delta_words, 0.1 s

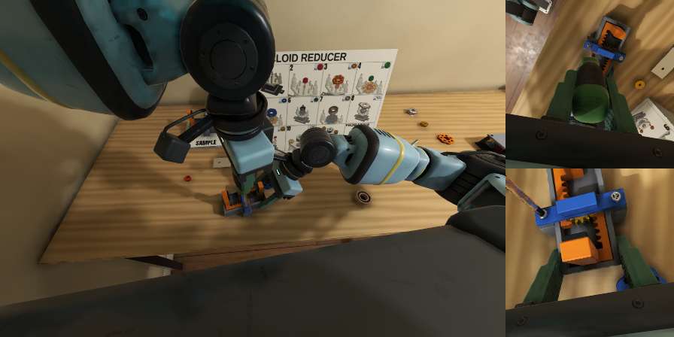R 18 444 214, -59 79 -18, -29 0 96, 56. L -18 264 167, 0 100 -1, -41 1 91, 29. Base. Camera 466, 0 82 57, 100 0 0

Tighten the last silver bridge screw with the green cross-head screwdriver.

R right 0 tipaway 0 close 10 L left 1 down 4 away 3 cw 30 close 29 B500500500
